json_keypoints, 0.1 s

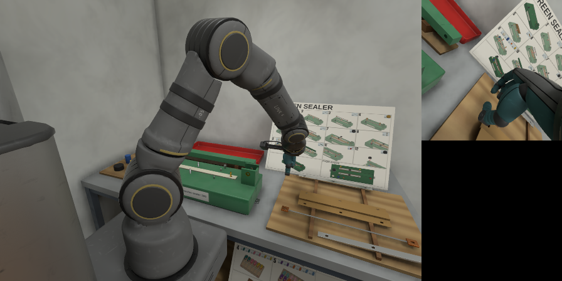R 486 -194 83, 1 -1 -100, 100 -2 1, 11, tips 14 22 90, 14 55 91, 5 36 62. Base. Camera -193 -249 437, 84 42 -34, 44 -90 -3
{"arm": {"points": [484.7, -192.9, 203.1, 470.4, -193.9, 82.9, 501.7, -194.4, 83.3], "thumb": [14.1, 22.0, 90.3], "index": [14.5, 55.4, 91.0], "middle": [5.5, 36.5, 61.9]}, "base": [0.0, 0.0, 0.000]}

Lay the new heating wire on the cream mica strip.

{"arm": {"points": [445.8, -253.7, 195.6, 431.9, -254.8, 75.5, 461.6, -255.3, 75.7], "thumb": [14.2, 23.4, 89.7], "index": [14.5, 55.1, 91.5], "middle": [5.5, 36.5, 62.8]}, "base": [-0.1, 0.0, 0.000]}
